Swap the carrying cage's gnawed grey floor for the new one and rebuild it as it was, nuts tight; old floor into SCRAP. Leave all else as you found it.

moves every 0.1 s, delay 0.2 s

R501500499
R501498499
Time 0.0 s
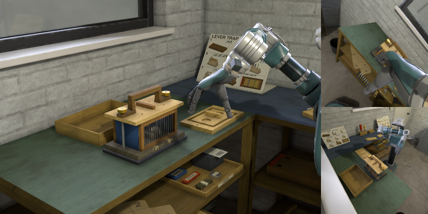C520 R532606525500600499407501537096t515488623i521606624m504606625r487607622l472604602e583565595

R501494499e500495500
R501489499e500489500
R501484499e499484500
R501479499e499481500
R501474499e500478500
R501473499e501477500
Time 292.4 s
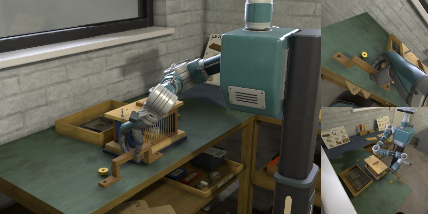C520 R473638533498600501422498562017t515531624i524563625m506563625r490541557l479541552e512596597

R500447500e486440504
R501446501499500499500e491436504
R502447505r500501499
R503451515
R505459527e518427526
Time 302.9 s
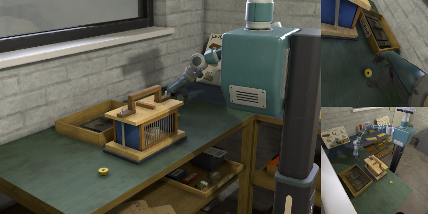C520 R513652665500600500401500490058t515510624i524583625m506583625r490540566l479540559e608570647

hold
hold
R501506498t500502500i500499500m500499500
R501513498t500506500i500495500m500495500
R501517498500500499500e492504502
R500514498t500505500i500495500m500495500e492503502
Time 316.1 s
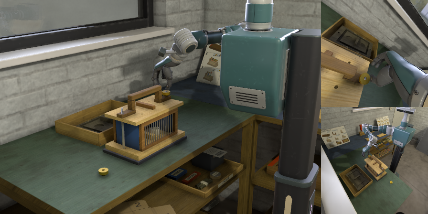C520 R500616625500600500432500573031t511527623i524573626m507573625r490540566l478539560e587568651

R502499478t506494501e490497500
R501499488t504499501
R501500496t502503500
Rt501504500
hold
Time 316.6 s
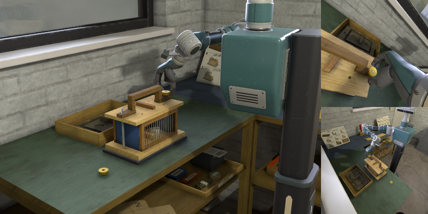C520 R501616616500600500432500573041t514517625i524573626m507573625r490540566l478539560e583567651

hold
R499499498
R499499497
R499499497
R494500498
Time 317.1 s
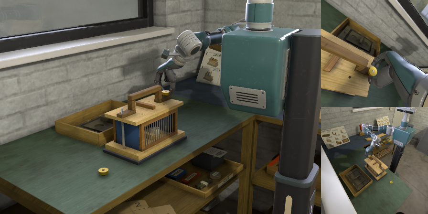C520 R501616617500600500432500573038t515520624i524573626m507573625r490540566l478539560e583567651

R486500500
R482500503
R483500507
R487500511
R491500514t499507499
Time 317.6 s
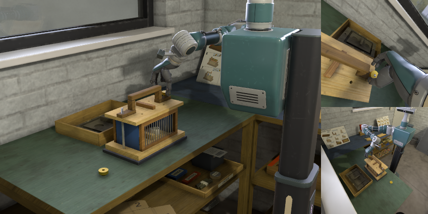C520 R496617617500600500432500573042t515516625i524573626m507573625r490540566l478539560e578568651

R497500516t497508499
R504500516t495508499
R511500513t493505499
R515500508t493501500
R516500502t494497500
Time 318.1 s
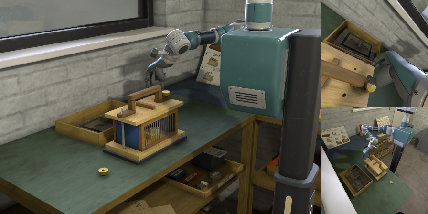C520 R492617623500600500432500573034t520524624i524573626m507573625r490540566l478539560e580568651

R516500496t495494501
R514500490t497492501
R510501485t499491501
R507500480t501490501
R504500475t504491501e491498501
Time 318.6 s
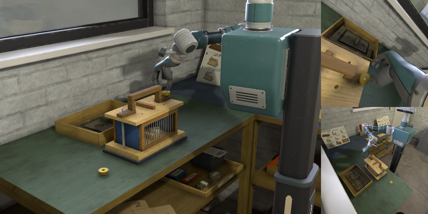C520 R500617624500600500432500573032t510526623i524573626m507573625r490540566l478539560e587568651

R502499478t506494501
Rt504500501
Rt502503500
Rt501504500
hold
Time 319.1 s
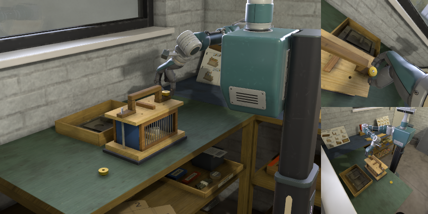C520 R501617616500600500432500573042t514516625i524573626m507573625r490540566l478539560e583567651

hold
hold
R498500499
R496500499
R494500499
R494499499
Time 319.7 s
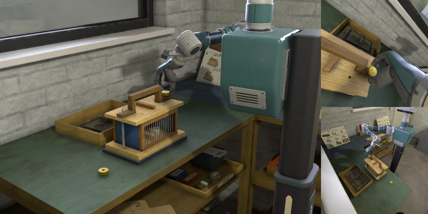C520 R501617617500600500432500573038t515520625i524573626m507573625r490540566l478539560e583567651

R494499499
R494499499
R494499498
R494500498t501504499
R494500498
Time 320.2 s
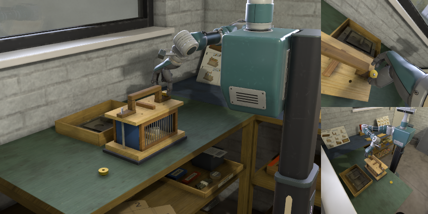C520 R498617617500600500432500573041t515517625i524573626m507573625r490540566l478539560e580567651

R494500500t501506499
R494499501
R495499502t499506499
R496499502
R496500503
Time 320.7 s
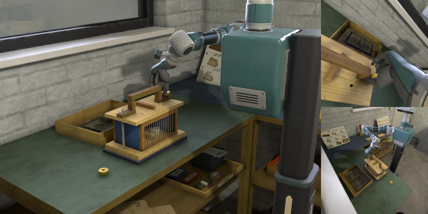C520 R495617617500600500432500573037t517521624i524573626m507573625r490540566l478539560e577568651

R497500503t497503500
R498500504
R498499505
R498500506t496502500
R499500506
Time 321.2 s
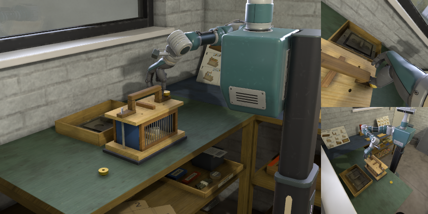C520 R493617619500600500432500573036t517522624i524573626m507573625r490540566l478539560e577568651

R501500505t495501500
R502500505t495500500
R503500505t494499500
R503500505t494497500
R504500505
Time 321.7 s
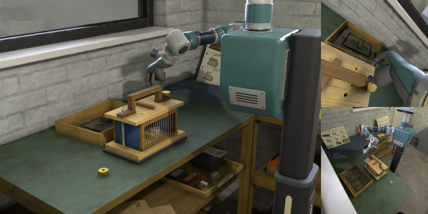C520 R492617622500600500432500573034t517524624i524573626m507573625r490540566l478539560e579568651

R505500504t495495500
R506500502
R506500502t497494500
R507500502t498493500
R507500501t498492500
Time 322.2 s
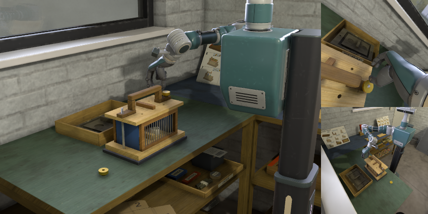C520 R493617625500600500432500573033t513525624i524573626m507573625r490540566l478539560e582568651

R507500499t499492500
R507500498
R508500497t500492501
R508500497t501491501
R508500496
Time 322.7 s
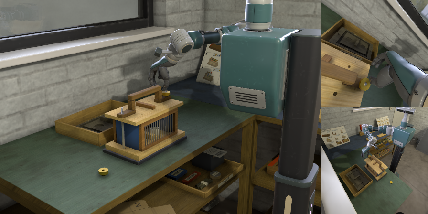C520 R496617627500600500432500573035t512523623i524573626m507573625r490540566l478539560e585568651

R507500495t502492501
R506500494t503493501
R506500494t504494501
R506500494t504496501
R505500493t505497501
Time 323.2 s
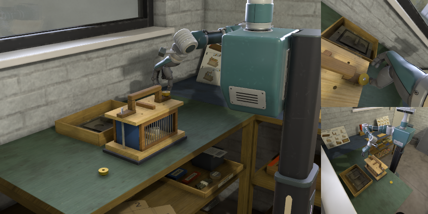C520 R499617626500600500432500573040t512518624i524573626m507573625r490540566l478539560e588568651

R504500491t504499501
R503500491t504500500e500496500
R502499491t504501500e500497500
R501499492t504502500e499498500
R500500492t503504500
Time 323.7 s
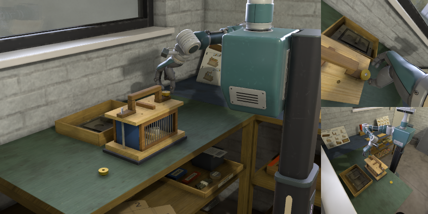C520 R501617623500600500432500573043t515515625i524573626m507573625r490540566l478539560e588567651

R500500493t503505500
R499499493t502505499
R499499492t502505499
R499499492t503505499
R499499492t503505499
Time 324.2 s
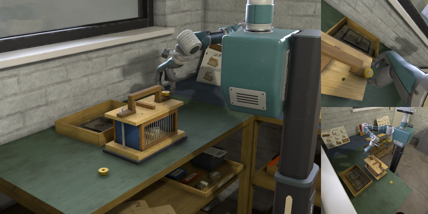C520 R502617621500600500432500573041t515517625i524573626m507573625r490540566l478539560e586567651

R500499492
R501499492t502505500
R501499494t501504500
R501500496t499500500
Rt498498500
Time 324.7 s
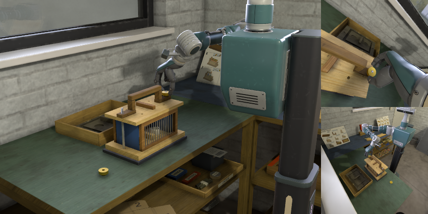C520 R501617617500600500432500573035t517523624i524573626m507573625r490540566l478539560e583567651

Rt498497500
hold
R500495498t499495500i500503500m500504500
R500483498t499490500i500509500m500509500
R498470495t499490500i500510500m500510500
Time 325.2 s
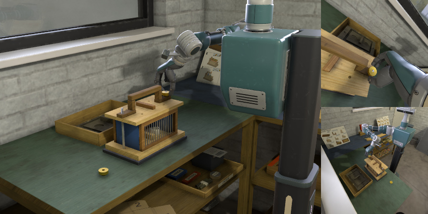C520 R501616617500600500432500573039t516520624i524574626m507574625r490540566l478539560e583567651

R492462486t500493500
R484463474
R475476462500498500500e451485493
R470490454500497500500e443489488
R468498451500497500500
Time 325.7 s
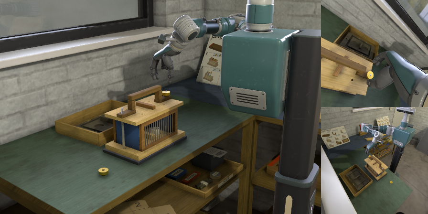C520 R497601610500600500432500573058t515510624i524583626m507583625r490540566l478539560e575562650

R468500450500498500500e440493477
R468499450500498500500e445485474
R469500450500497500500e449485470
R469500450e452486466
R469500451500498500500e457482464
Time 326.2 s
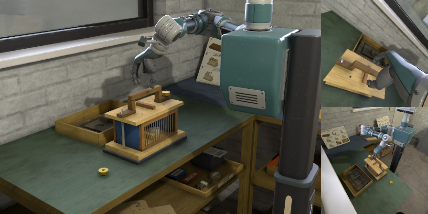C520 R479600583500600500428500569058t515510624i524583626m507584625r490540566l478539560e539554637

R468499451500497501500e460483460
R468499451500497501500
R469500450
R469502451500498500500
R469507452500497501500e472504457
